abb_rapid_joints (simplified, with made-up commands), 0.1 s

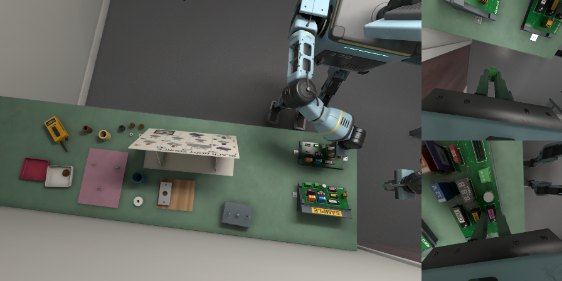R joints 111 0 -111 81 -85 69 162, 460 53 39, 0 0 -100, -99 -12 0, 20. L joints 108 33 -86 69 -92 93 -47, 603 255 160, 0 0 -100, -99 -13 0, 13. Torso joints 464. Base. Camera 846 -455 1302, -22 -5 -97, -24 97 0
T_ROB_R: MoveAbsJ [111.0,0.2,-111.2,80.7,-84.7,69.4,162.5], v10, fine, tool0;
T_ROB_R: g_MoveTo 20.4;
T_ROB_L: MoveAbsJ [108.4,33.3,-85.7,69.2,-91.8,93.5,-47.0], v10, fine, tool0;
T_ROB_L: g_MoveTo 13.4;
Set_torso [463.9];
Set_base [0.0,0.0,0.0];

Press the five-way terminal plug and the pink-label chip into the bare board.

T_ROB_R: MoveAbsJ [111.9,0.6,-110.7,81.5,-84.1,70.0,162.7], v40, fine, tool0;
T_ROB_R: g_MoveTo 29.4;
T_ROB_L: MoveAbsJ [108.4,33.2,-85.6,70.5,-91.8,93.5,-45.6], v60, fine, tool0;
T_ROB_L: g_MoveTo 0.0;
Set_base [0.0,-0.1,0.0];
